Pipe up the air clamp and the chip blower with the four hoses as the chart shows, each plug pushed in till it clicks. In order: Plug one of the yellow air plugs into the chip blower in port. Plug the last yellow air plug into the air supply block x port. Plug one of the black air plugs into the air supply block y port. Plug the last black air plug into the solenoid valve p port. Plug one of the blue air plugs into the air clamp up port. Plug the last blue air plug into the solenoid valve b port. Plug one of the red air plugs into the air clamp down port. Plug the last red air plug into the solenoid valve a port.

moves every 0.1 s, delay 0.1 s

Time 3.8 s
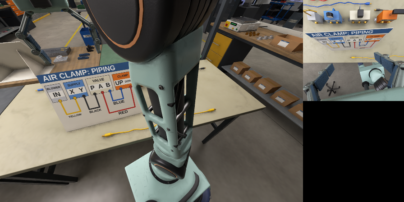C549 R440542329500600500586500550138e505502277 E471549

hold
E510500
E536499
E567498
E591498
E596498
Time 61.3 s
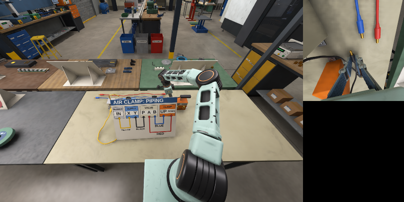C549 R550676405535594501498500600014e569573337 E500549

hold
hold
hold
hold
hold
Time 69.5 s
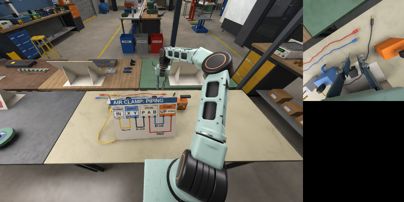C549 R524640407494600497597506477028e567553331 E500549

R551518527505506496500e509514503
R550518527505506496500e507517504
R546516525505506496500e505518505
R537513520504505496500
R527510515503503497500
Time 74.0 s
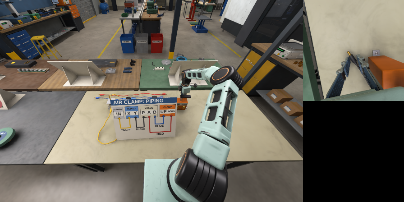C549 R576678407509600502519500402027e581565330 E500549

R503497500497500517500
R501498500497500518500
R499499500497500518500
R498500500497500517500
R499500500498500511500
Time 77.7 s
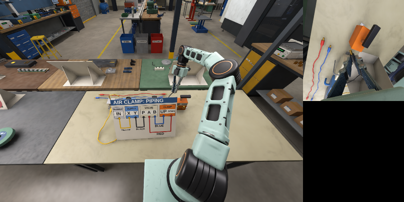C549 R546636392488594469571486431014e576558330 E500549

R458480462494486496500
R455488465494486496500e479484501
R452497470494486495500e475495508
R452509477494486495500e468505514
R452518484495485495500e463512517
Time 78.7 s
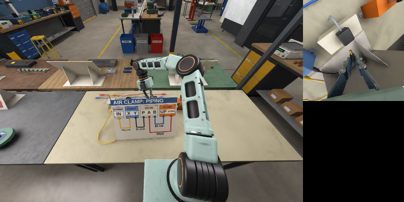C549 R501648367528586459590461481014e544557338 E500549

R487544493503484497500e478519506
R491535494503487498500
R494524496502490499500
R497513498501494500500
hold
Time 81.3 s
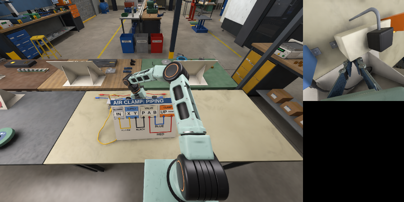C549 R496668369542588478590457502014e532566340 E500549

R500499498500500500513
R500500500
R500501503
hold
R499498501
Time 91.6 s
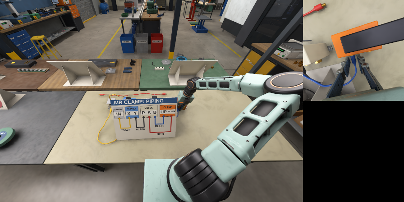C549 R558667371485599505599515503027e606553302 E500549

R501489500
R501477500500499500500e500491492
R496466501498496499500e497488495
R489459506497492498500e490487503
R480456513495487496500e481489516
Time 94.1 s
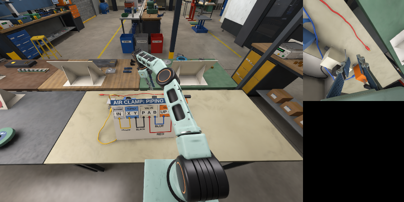C549 R505644412535593492546490588027e524573342 E500549

B500511500
B500515500
B500519501
B501522501
B501525500
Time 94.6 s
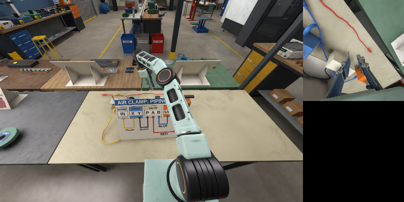C549 R505644412535593492546490588027e525573342 E500549

B500528500
B500531501
B500533501
B501535501
B501536501
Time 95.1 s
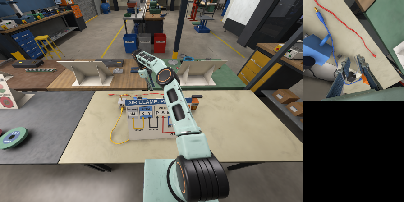C549 R505644412535593492546490588027e524573342 E500549

B501537501
B500538500
B500537500
B500536501
B501535501
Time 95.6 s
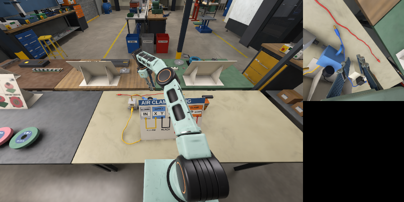C549 R505644412535593492546490588027e524573342 E500549

B501534501
B501531501
B500528501
B500526500
B500523500
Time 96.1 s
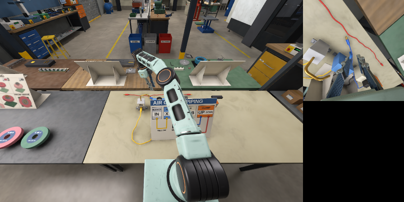C549 R505644412535593492546490588027e525573342 E500549

B500520500
B500515500
B500511500
B500507501
hold
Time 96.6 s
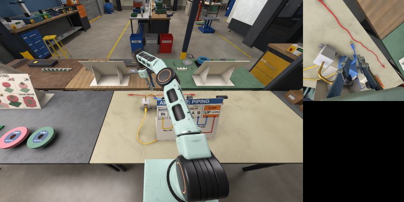C549 R505644412535593492546490588027e524573342 E500549

hold
hold
R505518500500499500500
R510536501
R516549502500498500500
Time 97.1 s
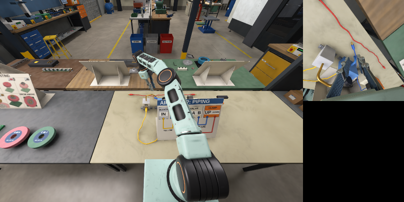C549 R507652413535593492545490589027e526576343 E500549

R516551502501497500500
R513546500
R508537499500499501500e509520503
R506529499
R504521499500500500472
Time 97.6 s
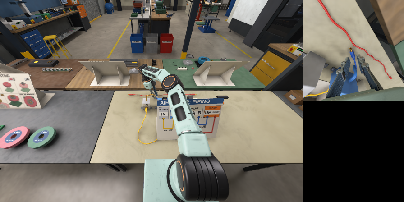C549 R513674412535593493542491590027e531584344 E500549

R502510500
hold
hold
hold
hold
R503485503501500501500
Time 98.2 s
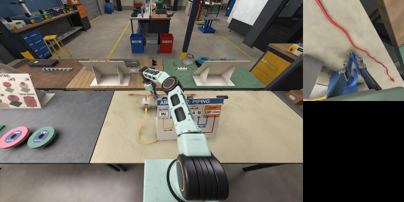C549 R514677413535593493543490590014e532587344 E500549

R506466505501500502500
R514449503500500504500
R520445499499500504500
R529445495498501504500e533465492
R534449489498501503500e538467489
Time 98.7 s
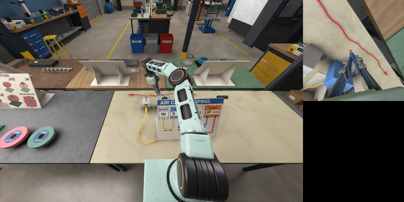C549 R521655413530595494543492590014e545569342 E500549

R538456480497501503500
R541461473497502504500
R541469466496503504500
R542477460496504503500e546472470
R543486457497503502500e546476467
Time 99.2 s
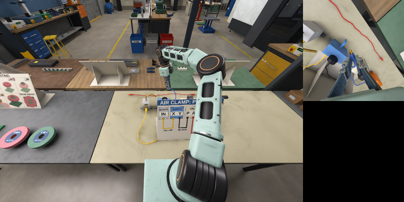C549 R540635402524597491546497589014e565553332 E500549

R544493457e542478464
R545500456497498500500e537480463
R546505458497497499500e532484464
R551508465497498498500e528491468
R555510474496501497500e523498476
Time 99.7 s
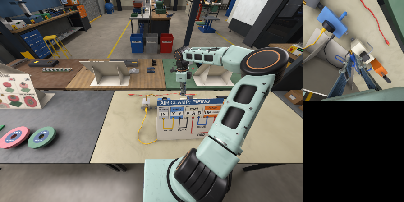C549 R568632377524596488545500589014e591540308 E500549

R557513483495505498500e518507487
R556515490494509498500e515515497
R548517493493515499500
R538518493494520499500
R527519494495523499500
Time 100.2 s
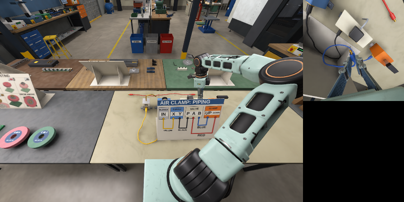C549 R596640369522594473561509579014e599548307 E500549

R518519494495525500500
R509518495496525500500e505524511
R502517496497523500500
R498514497498518501500
R496510498499512501500
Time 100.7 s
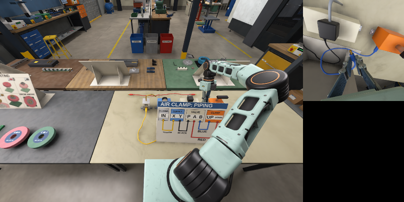C549 R603650366505591459589514543014e601559312 E500549

R498505499500507500500
R499502500500502500500
R500500500
hold
hold
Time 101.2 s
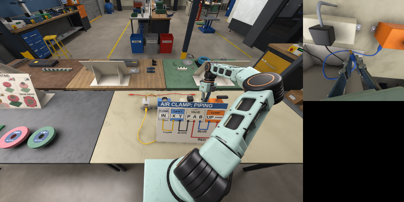C549 R602652366501591458592515535014e601560312 E500549

hold
R492500499502509499500
R483501497504517498500
R480503495505520498500
R482505495505521499500e509492485
R486509495504519499500e510496485
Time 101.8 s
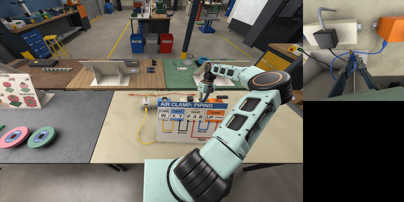C549 R597652365495593463598511516014e602556309 E500549

R490514494504515499500e508497487
R495522495504507500500
R501527497504500500500
R507525500503496500500
R509517502502494500500
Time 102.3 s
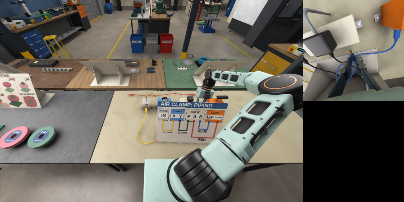C549 R592662362489595471599510496014e607557304 E500549

R506509502
R502503501
hold
hold
hold
R502500504501499500500
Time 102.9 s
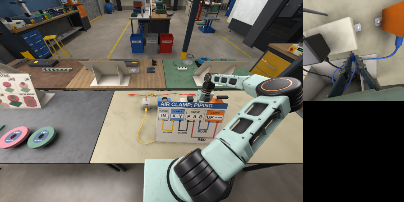C549 R595667363491596472599510502014e607559304 E500549

R503501507
R502501507501500500500
R500501506
R500500506
R500500506
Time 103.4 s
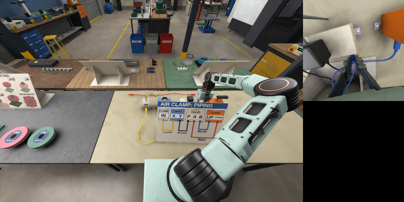C549 R595667366491596474599510502014e607560306 E500549

R500500505
hold
hold
R500499508
R500499514500500500500
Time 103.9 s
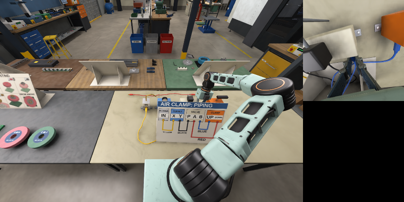C549 R595667367491596473599510502014e606561307 E500549

R500500518
R500500520e496508509
R500501518e499506504
R500501513
R500501502
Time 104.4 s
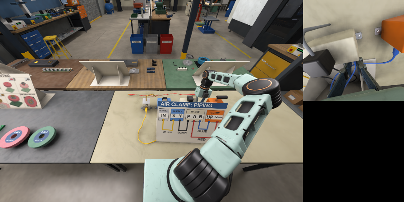C549 R595667372491595470599510503015e604566313 E500549

R500501494504501500500
R500501492
hold
hold
hold
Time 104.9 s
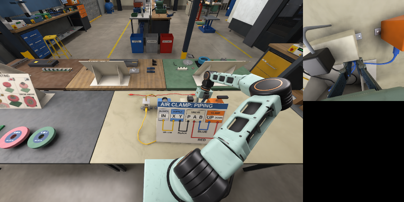C549 R595667370491596474599510502014e606562307 E500549

hold
hold
hold
R500500495499500500514
R500500497499500500513
R501500500
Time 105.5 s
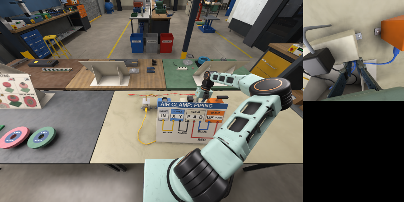C549 R595667369491596474599510502017e606562308 E500549

R500500503
R500500502500500500500
R500497501
R501487502
R501474504501502500500
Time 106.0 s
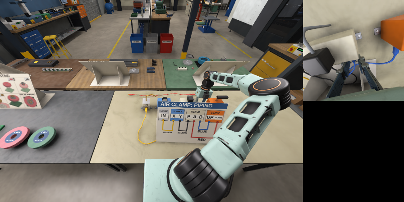C549 R596666370491596474599510502028e605561308 E500549

R502461506503508500500e499480490
R503454508504514499500e499478487
R504455514504520499500
R503460520505523499500
R502467525506524499500
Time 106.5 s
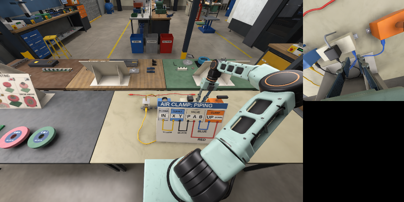C549 R597646375488597482598509482028e604552304 E500549

R502474527506526498500
R502485529506526497500
R503493530506526496500e493496506
R504502531506525496500e494502510
R504509532505525495500e491505514
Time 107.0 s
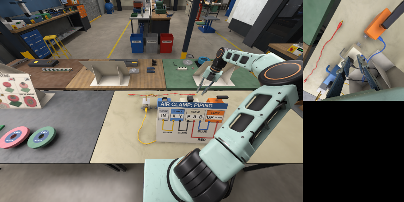C549 R598634391488599500576509436028e599547306 E500549

R505514534505526495500
R505517533504525494500
R506519533504525493500
R505520534504526493500
R505521533503525493500
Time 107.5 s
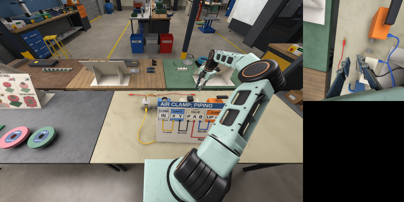C549 R601642408500600510542509410028e592551316 E500549

R506520531502524493500
R504517525502519494500
R503512518501513496500
R502506509501507498500
hold
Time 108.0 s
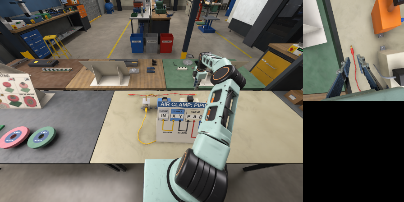C549 R603651423514599509504509400028e579566331 E500549

R501500500501500499500
hold
R500503500
R502514502500500499500
R504528504500501498500
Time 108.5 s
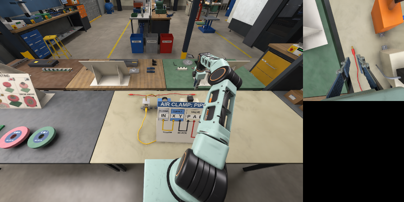C549 R603652423515598510503510401028e579565331 E500549

R505538506500501497500
R506540506500501496500
R505535504
R503528503501500499500
R503521501
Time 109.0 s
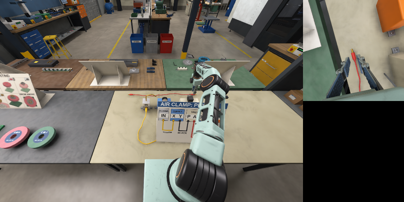C549 R606672426519598510502509400028e576581336 E500549

R502515501
R501508501
hold
R500502500500500500472
hold
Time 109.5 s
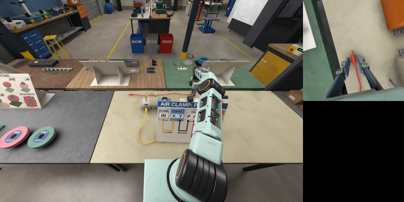C549 R607677426520598510502510401028e576584337 E500549

hold
hold
R499501501
hold
hold
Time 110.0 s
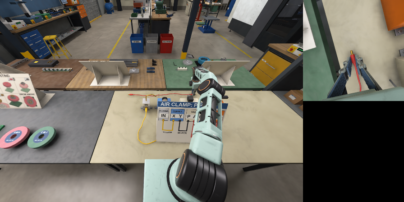C549 R607678426520598510502510401014e576584337 E500549

R500501500
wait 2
R500485499500499500500e507489496
R502468497500498500500
R510454490500494500500
R516451481499489501500
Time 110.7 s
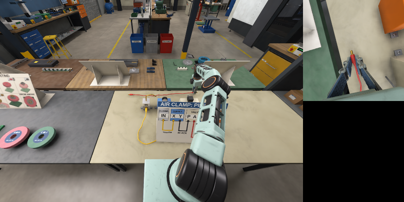C549 R608666424520597511507510401014e580574333 E500549

R522450474498484501500
R526454469497481500500
R527457467497479500500
R528460465498478500500e526469461
R530462463498477500500e526474459
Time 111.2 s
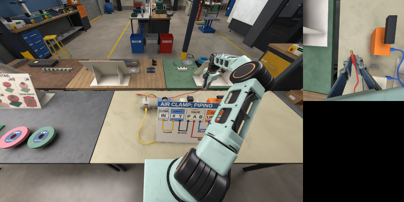C549 R622641408516598515541507409014e594550314 E500549

R530465461497477500500
R528472460497476500500
R526480458498476500500
R522495457498477500500
R517510457498477499500e519497462
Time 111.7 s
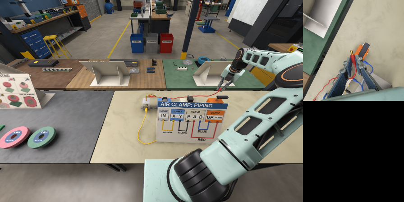C549 R635628388510598518574504433014e602541296 E500549

R512525461498477499500
R510535463498476499500
R508543469499476499500
R507549475499477499500e521524481
R506551483499478500500
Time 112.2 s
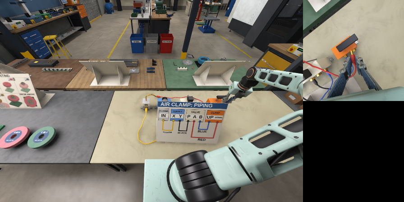C549 R641646368504598519596501472014e612543278 E500549

R505547489500480500500
R504537494500484499500
R503527496500489499500
R501514498500494499500
hold
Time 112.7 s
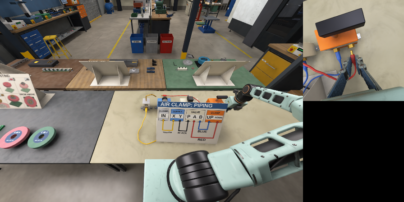C549 R643667364499598519600500502014e621559275 E500549

R500499500
hold
hold
R502499502
R503499505
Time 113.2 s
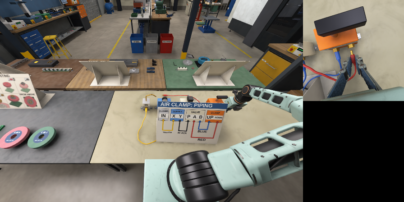C549 R644667364500598519600500502014e621559276 E500549

R502500506
R501500506
R500499507
R500500507
R500500505501501500500
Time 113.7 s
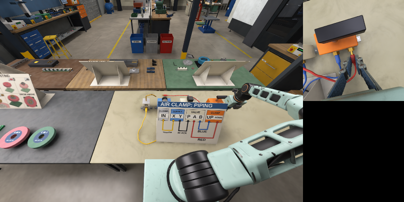C549 R644667368499598519600500502014e620560279 E500549

hold
hold
R500499508501499499500e501505503
R500499515
R500499518
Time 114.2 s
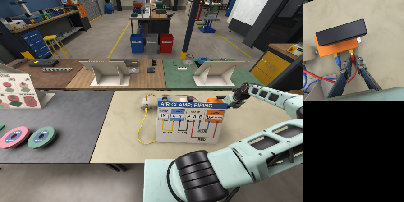C549 R644666369500598519600500502014e621561279 E500549

R499499521
R499499518
R499499515
R500499505
R500499497
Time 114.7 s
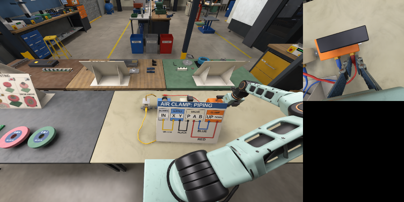C549 R644667371500599517600500502014e620563284 E500549

R500499495
R499498496
hold
hold
R499498498500500500515
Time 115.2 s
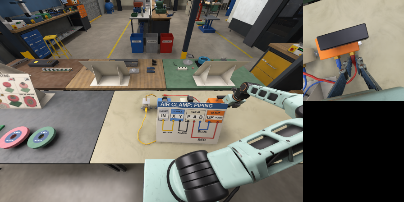C549 R644667370500598520600499502014e620561279 E500549

R500499499500500500513
hold
R500501501
R500501502
R500498501
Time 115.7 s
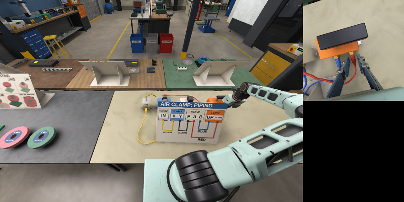C549 R644667370500598520600499502028e620561280 E500549

R499488499
R498476498500499500500
R492463500499497500500e495482495
R485455505497495500500e492481499
R477453511496491500500
